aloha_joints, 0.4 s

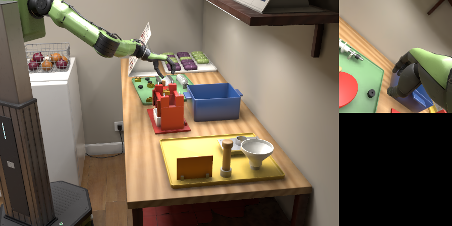R joints -20 66 105 -70 84, 413 -581 150, 10 -38 -92, 57 -74 37, 40, tips 15 19 125, 21 74 125, 4 74 126, -12 75 122. Torso joints 830. Base. Camera -1261 -1454 763, 81 42 -40, 45 -89 -1
[-0.345, 1.145, 1.834, -1.228, 1.466, 0.42, 0.015, 0.019, 0.125, 0.021, 0.074, 0.125, 0.004, 0.074, 0.126, -0.012, 0.075, 0.122, 0.830, 0.000, 0.000, 0.000]

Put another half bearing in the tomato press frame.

[-0.253, 1.061, 2.027, -1.710, 1.501, 0.42, 0.015, 0.019, 0.125, 0.021, 0.074, 0.125, 0.004, 0.074, 0.126, -0.012, 0.075, 0.121, 0.830, 0.000, 0.000, 0.000]
